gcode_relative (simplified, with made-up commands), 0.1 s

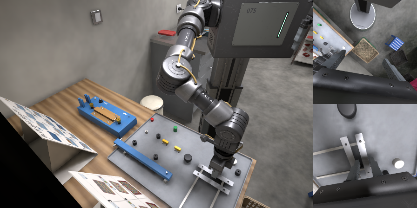R 527 -185 38, 0 0 -100, -83 56 0, 30. L 296 113 466, 0 0 -100, 0 100 0, 110. Camera 922 -393 714, -77 -5 -64, -5 100 -2

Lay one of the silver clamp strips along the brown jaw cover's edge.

T1 G91 G1 X0.2 Y0.3 Z-3.9
